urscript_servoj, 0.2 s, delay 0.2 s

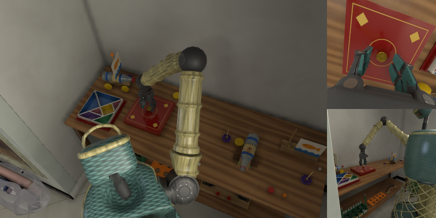R joints 134 20 21 109 -48 -40 81, 706 -185 841, -1 0 -100, 63 78 0, 56. Torso joints 560. Camera -366 -129 2309, 57 -8 -82, -24 -97 -8
servoj([2.3363, 0.3461, 0.3698, 1.9042, -0.8313, -0.7004, 1.4099])
rq_move(128)
set_torso([0.560])

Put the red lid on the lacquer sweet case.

servoj([2.2933, 0.3286, 0.3558, 1.9035, -0.8673, -0.6452, 1.4414])
